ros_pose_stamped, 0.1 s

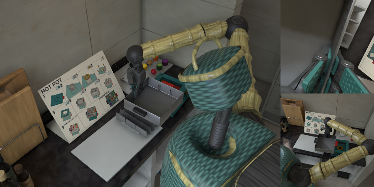R 629 -158 145, -1 -1 -100, 97 25 -1, 3. Base. Camera -230 523 1121, 58 -47 -67, -64 -77 -1
pose: {position: {x: 0.6292, y: -0.1584, z: 0.1454}, orientation: {x: -0.612, y: -0.791, z: 0.004, w: 0.001}}
gripper: {position: 0.0029}
base: {forward: 0.0000, left: 0.0000, turn_left: 0.000}

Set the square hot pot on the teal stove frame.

pose: {position: {x: 0.6287, y: -0.2116, z: 0.1471}, orientation: {x: -0.609, y: -0.793, z: 0.017, w: 0.010}}
gripper: {position: 0.0000}
